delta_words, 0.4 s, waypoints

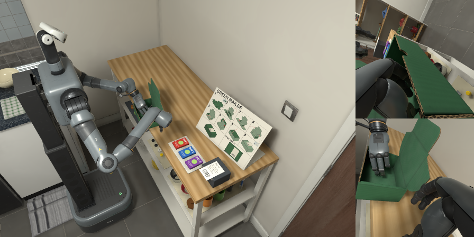R -90 1126 1061, -11 99 12, 17 -10 98, 60, tips 17 8 124, 27 85 125, 6 85 124, -13 40 66. L -222 1231 1284, 41 90 13, -37 3 93, 31, tips 16 -23 123, 26 -70 124, 6 -71 124, -13 -40 67. Base. Camera 2113, 0 71 70, 100 0 0

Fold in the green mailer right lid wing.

R right 40 up 5 away 16 tipnear 1 cw 8 tipleft 6 open 15t500492500i501508500m500508500r500500500 L left 2 down 12 away 5 tipaway 1 tipleft 1 close 1t500500500i500502501m500500500r500500500 B500500500
